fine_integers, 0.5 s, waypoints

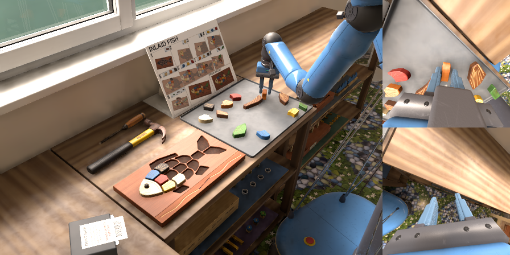R 442 -292 200, 47 -10 -88, 64 -65 42, 42. L 528 58 41, 0 -1 -100, -73 -68 0, 26. Base. Camera -441 1143 876, 66 -47 -59, -58 -82 1
44229,-29248,19995,25489,11329,5860,4172,52823,5813,4132,28727,-12581,39,2649,0,0,0

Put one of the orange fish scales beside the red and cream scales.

44223,-29229,20004,25489,11328,5862,4172,52956,5789,6189,28649,-12544,6,0,3,-6,-1
